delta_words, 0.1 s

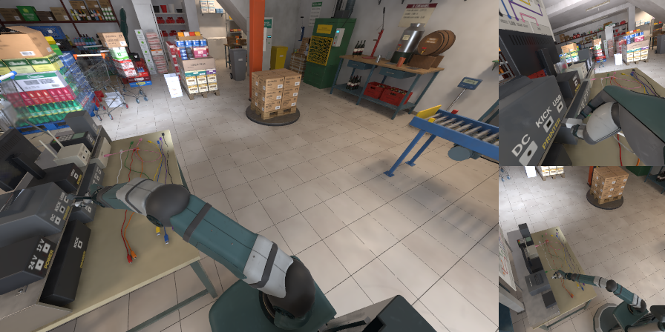R -690 575 411, -77 58 -26, -33 -2 94, 0, tips 16 35 124, 16 59 125, 6 40 69. Base. Head -28 42. Camera 766, 0 67 74, 100 0 0

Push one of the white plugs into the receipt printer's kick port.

R left 3 near 2 tipaway 1 ccw 1 tipright 1t502523490i504478490m500500500 B500500500
